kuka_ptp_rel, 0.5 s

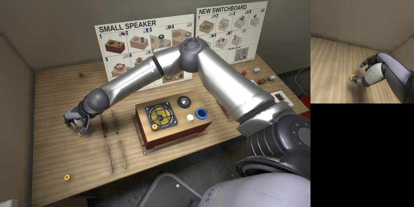R joints 91 29 64 88 63 29 -110, 568 25 61, -8 30 -95, 97 26 0, 18, tips 13 18 104, 13 61 105, 6 36 62, -8 34 55. Torso joints 804. Base. Camera 245 67 630, 23 -47 -85, -82 -57 9

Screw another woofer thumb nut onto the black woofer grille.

PTP_REL {A1 14.70, A2 -9.76, A3 -22.54, A4 0.23, A5 -0.04, A6 -14.29, A7 18.51}
GRIP(17.4)
SET_torso({t1 -2.4})
